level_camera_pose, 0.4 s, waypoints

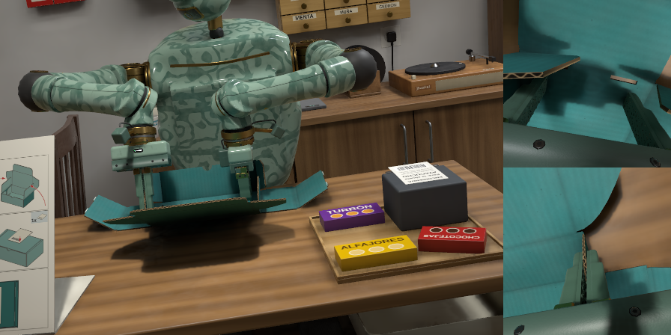R -262 401 1227, 0 94 -34, -100 -1 -1, 2. L -68 445 1326, 0 100 0, 1 0 -100, 88. Base. Camera 1300, -4 28 96, 99 13 0
R435600557500594466400499499002 L483611581500600500501500400088 B500500500

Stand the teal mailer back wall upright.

R435600563501575434400500498000 L483613581500600500502500400088
